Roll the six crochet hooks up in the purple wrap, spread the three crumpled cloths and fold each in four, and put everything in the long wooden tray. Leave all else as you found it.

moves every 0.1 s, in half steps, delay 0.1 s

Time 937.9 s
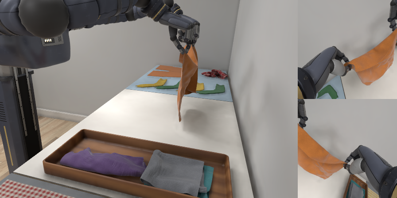C520 R531523435524597510597477489000t516542623i517552624m507545563r490543556l478542551e446500371 L546523488514597479413522543000t517461623i517446624m506455562r490457556l478458551e476492577

hold
hold
R527502488499500498500 L529502492498500496500
R555506476498500496500e511498515 L558506483499500494500
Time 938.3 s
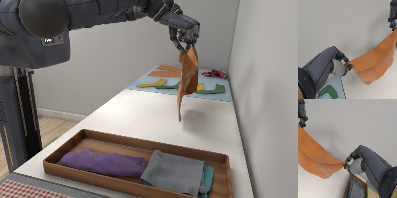C520 R533523434524597509597477489000t516542623i517552624m507545563r490543556l478542551e446500371 L548523487515596479413523543000t517461623i517446624m506455562r490457556l478458551e477492576

R560514473498502496500 L563514483500500496500
R547518477498502496500 L551516486500500496500
R528520485497500497500 L532518493
R513518490 L514518498
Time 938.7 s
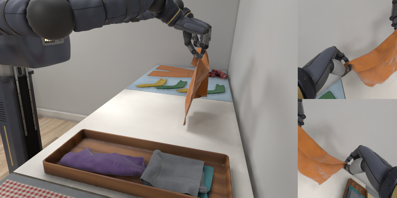C520 R544528429526596507596475489000t516542623i517552624m507545563r490543556l478542551e448501374 L560527484518596479414526543000t517461623i517446624m506455562r490457556l478458551e481493569

R498526496 L499528503500500500500
R489538500501500502500 L490540507501500502500
R478548505502500504500 L480548509502500504500e491506515
R470550507500500504500 L472550510502500505500e491508515
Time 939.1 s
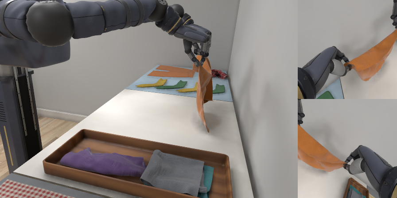C520 R541535429525596508596476489000t516542623i517552624m507545563r490543556l478542551e447506373 L558535485516597480413524544000t517461623i517446624m506455562r490457556l478458551e480496571

R464550507501502506500e490514487 L465546511502498505500
R461546511501500506500e491514489 L461546511504500505500
R455546513501500506500 L456546515504500505500
R451546513501500506500 L452546515504500505500
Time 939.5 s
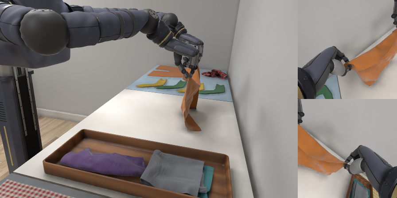C520 R531547432520598508597481489000t516542623i517552624m507545563r490543556l478542551e444510370 L548547489513598483412519544000t517461623i517446624m506455562r490457556l478458551e478499575

R447542514499500507500 L448544516504500505500
R446542515499500507500 L444542516502500505500
R444542518499500507500 L444542516502500505500
R444542518e490516491 L444542516504500505500
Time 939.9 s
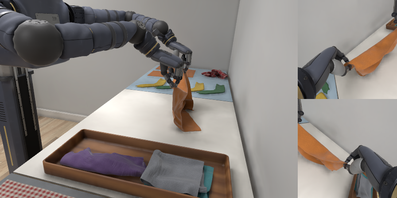C520 R521555435516598507598485489000t516542623i517552624m507545563r490543556l478542551e442515367 L537555492510598485412516544000t517461623i517446624m506455562r490457556l478458551e473502581

R444540516500500504500 L444540516504500505500
R444538516499500507500 L442540517504500505500
R441538519500500509500 L440538518504500505500
R438538518499500507500 L438538518503500507500e478504520
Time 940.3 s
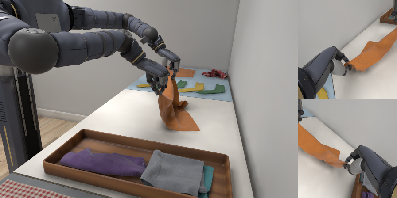C520 R508564439512599507599489489000t516542623i517552624m507545563r490543556l478542551e440519366 L525564496507599488411512544000t517461623i517446624m506455562r490457556l478458551e468505586

R438536518501500506500 L440536518502500505500
R440534518501500506500 L439534516504500505500
R442534517499500507500e496516502 L439532516504500505500
R444532516498500505500 L444532516504500505500
